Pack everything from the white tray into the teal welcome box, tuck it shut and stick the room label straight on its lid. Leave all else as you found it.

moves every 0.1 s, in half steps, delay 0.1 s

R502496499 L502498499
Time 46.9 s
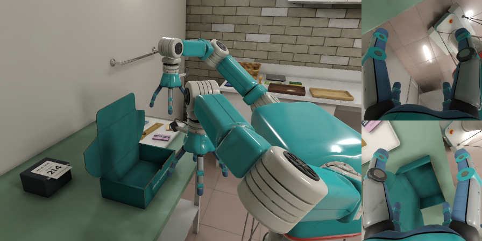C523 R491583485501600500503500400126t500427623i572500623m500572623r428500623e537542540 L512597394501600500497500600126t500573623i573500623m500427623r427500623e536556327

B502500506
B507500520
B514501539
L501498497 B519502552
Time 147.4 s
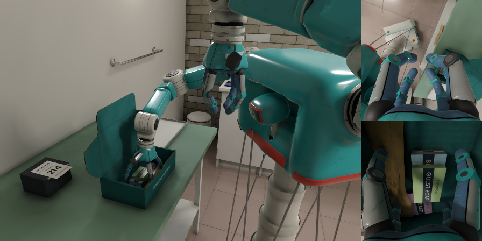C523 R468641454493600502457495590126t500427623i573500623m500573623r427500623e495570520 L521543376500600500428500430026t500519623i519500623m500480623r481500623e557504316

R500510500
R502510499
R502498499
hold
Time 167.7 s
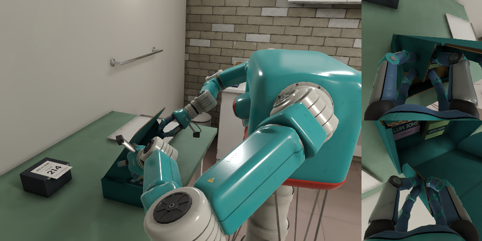C523 R482610480420555476452418470013t500486622i509500623m500513623r488500623e545579562 L463610426453556568481418555039t500527623i523500622m500475622r476500623e502569319

Rr505500498
Lt500499500m500498500
Lm500501500
Rm500497499 Lm500503500r499500500
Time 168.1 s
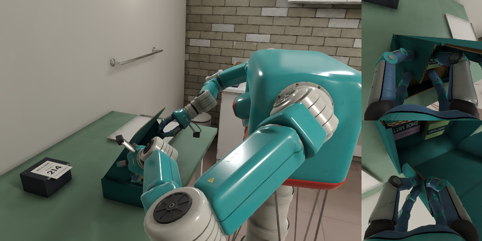C523 R482610480420555476452418470013t500486622i509500623m500513623r488500623e545579562 L463610426453556568481418555048t500527623i526500623m500465623r474500623e502569319

Lt500502500i503500500r497500500
L512494493498508501500t500511500i511500500m500494500r489500500
L530490479494516502500t500519500i519500500m500484499r481500500
L536488466493518503500t500517500i518500500m500481498r482500500
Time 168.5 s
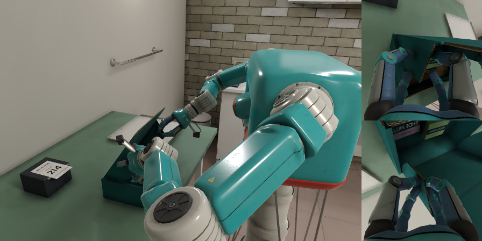C523 R482610480420555475452418470013t500486622i509500623m500513623r489500623e545579562 L465610425456557569484419556056t500533623i532500623m500464624r468500623e503565316

L531486459491516504500i512500500m500488499r488500500
L512488445493512503500m500498500
L489494429
L474494424497500499500m500503501e529430465
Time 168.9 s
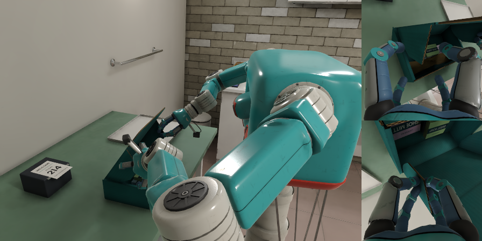C523 R482610480420555475452418470013t500486622i509500623m500513623r489500623e545579562 L469608414462560571492422562082t500546623i546500623m500451623r454500623e509554308

L469490428494500496500e518422480
Re502502499 L461474451485498491500e500424500
L459456480476494484500m500501500e479434522
L459446499470494480500
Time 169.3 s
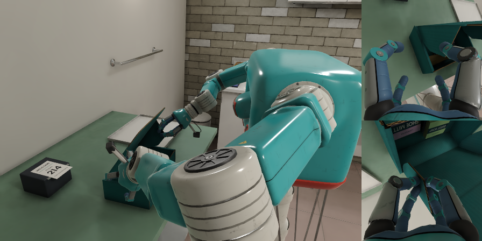C523 R482610480420555476452418470013t500487622i509500623m500513623r489500623e546579562 L461604401464567565487428568081t500546623i546500623m500453623r454500623e509538307

L452434511462492474500
Ri496501498m501496498r503501499 L446420522452490467500
L454416547450490466500
L467418569451490470500
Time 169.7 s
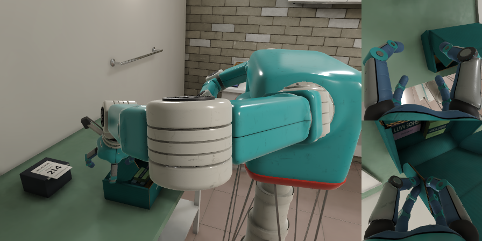C523 R482610480420555476452418470013t500486622i509500623m500513623r489500623e546579562 L452592402475587543473451583080t500546623i546500623m500453623r454500623e500529318

L490434588458490476500e439452648
L508452600467492483500
L524470602476494488500
L537486604484496491500
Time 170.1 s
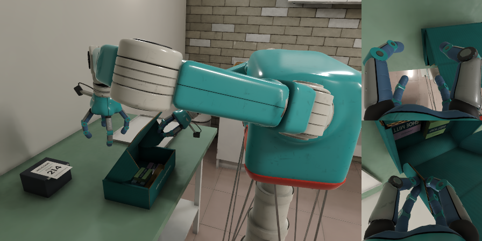C523 R482610480420555476452418470013t500486622i509500623m500513623r489500623e545579562 L449578423493599510460487591080t500546623i546500623m500453623r454500623e484518355

L547496602490496496500
L552500598492498497500
L551510572495498498500
L547522546
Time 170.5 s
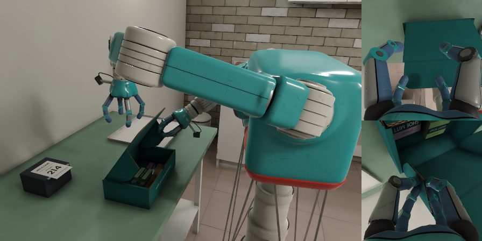C523 R482610480420555476452418470013t500486622i509500623m500513623r489500623e545579562 L460578444497600502458497591080t500546623i546500623m500453623r454500623e484518376

Rr504500498 L539526523500500500500
L533526508
L522516500
hold
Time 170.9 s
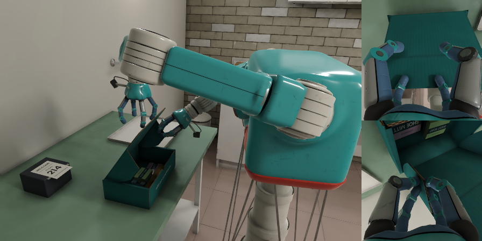C523 R482610480421556476452418470014t500486622i509500623m500513623r489500623e545579562 L467583449497600501458498591080t500546623i546500623m500453623r454500623e484519378

L502500499
Lr498500500
hold
Rt500498500i501500499m500500499r499500499
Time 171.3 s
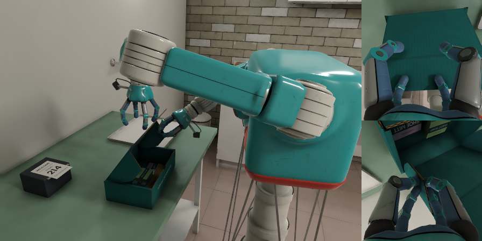C523 R482610480421556475452418470014t500486622i509500623m500513623r490500623e545579562 L468584449497600501457498590080t500546623i546500623m500453623r455500623e483520378

Rt500492501i510500500m500507500r491500500 Lr497500500
Rt500488501i516500500m500513500r485500500
Rt500488501i516500500m500513500r485500501
Rt500491500
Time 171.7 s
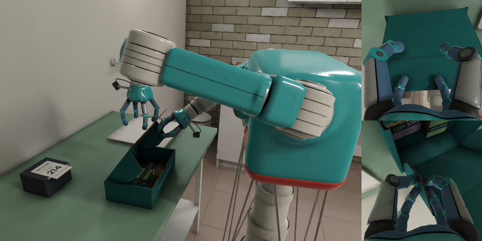C523 R482610480420555475452418470029t500478623i519500623m500520623r481500623e546579562 L468584449497600501458498591080t500546623i546500623m500453623r454500623e483520378

Rt500494500
Lr497500501
hold
hold
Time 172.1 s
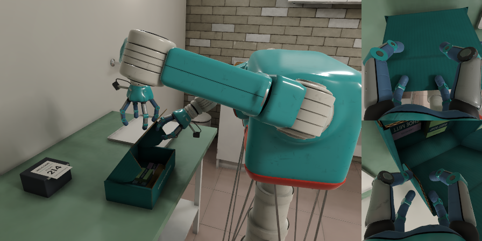C523 R482610480420555475452417470043t500471623i526500623m500527623r474500623e546579562 L468584449497600501458498591080t500546623i546500623m500453623r454500623e483520378

R525490498506492498500t500495500i505500500m500505500r495500500
R549484500511484496500t500486500i514500500m500513500r486500500
R555482508511484496500t500481499i519500500m500519500r480500500 Lr498500500
R548486517507486497500t500487500i516500500r484500500
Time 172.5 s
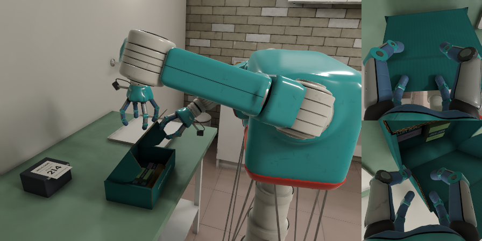C523 R489608480424558472453420462059t500462623i534500623m500534623r466500624e548575566 L468584449497600501458498591080t500546623i546500623m500453623r453500624e483520378

R535492529501486497500t500495500m500510500e573516531
R522496539496486495500e609552525 Lr498500499
R514498535489482494500e595520527 L509504496500496500500r499500499
R507498519481472495500e557460535 L515514490501490502500
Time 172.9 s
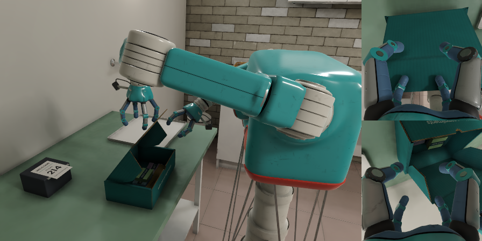C523 R495607486428561466454422458080t500453623i546500623m500546623r454500623e561579571 L468584449497600501458498591080t500546623i546500623m500453623r453500623e483520378

R504500516479470496500e536432537 L517526484501488504500
R507498529480474497500e535424533 L519534488501490504500
R518496540486482497500 L514542492500494504500
R525494546499488496500 L504550499500498506500e496518506
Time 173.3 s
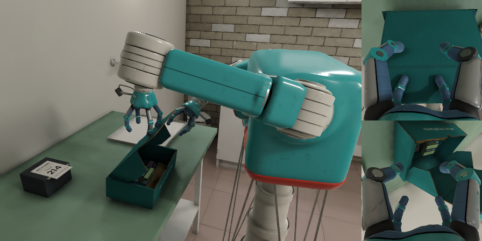C523 R497608490440556444460417461080t500453623i547500623m500547623r454500623e572567579 L471589447496600502451496587080t500546623i546500623m500453623r453500623e483521375

R524494533507488486500 L496552501500500506500r499500501e497518508
R520496511515482472500e468428502 L494548500501500504500
R516496496521478466500e448448493 L490544502501500504500
R519494484531480459500e429466485 L486548502500500506500
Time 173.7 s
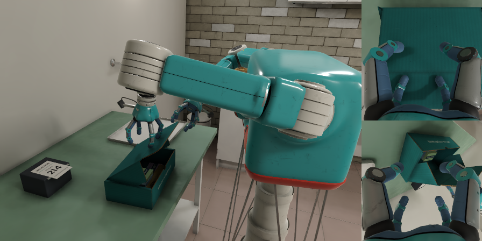C523 R502607497456567441454426450080t500453623i547500623m500547623r454500623e569547581 L470602447492600502450494586080t500546623i546500623m500454623r453500623e482526377

R527492476545484456500 L483552505500500506500
R533492469559486463500 L477552507502500506500r500500501
R540494465564484476500 L473552507502500506500
R549494456560472489500 L476550505
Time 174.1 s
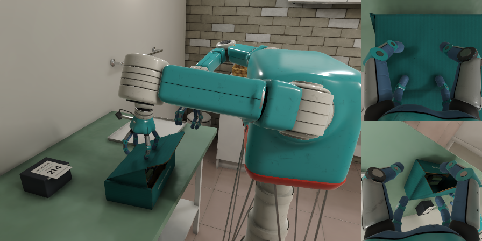C523 R508607493482591462446459427080t500453623i547500623m500547623r454500623e553544576 L466612448489599503450491586080t500546623i546500623m500454623r453500623e481532379

R556494452551458492500 L482546503
R548496448533452497500 L488538503r501500500
R531498442517452500500 L492528501
R514500438509456496500 L496516501
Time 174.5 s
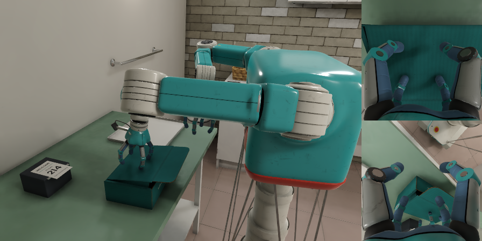C523 R519606484492600495469493405080t500453623i547500623m500547623r454500623e529543558 L462622449488599504450490586080t500546623i546500623m500454623r452500624e481539381

R496500432506458493500 L498504501499500503500r502500499
R482502412504452494500e443502407
R473506395503446497500e443500391
R470506387503442497500
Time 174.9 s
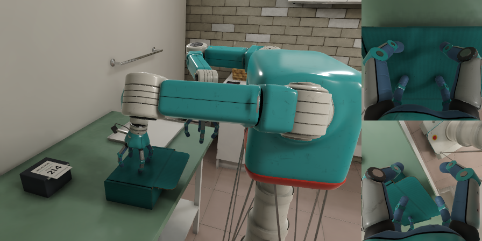C523 R519607468497600499504499400080t500453623i547500623m500547623r454500623e516544540 L461624449487599504450490586080t500546623i546500623m500453623r453500623e481541382

R470504389501444497500
R477502410499454498500 Lr500500501
R485502435499466498500
R493500466500482500500
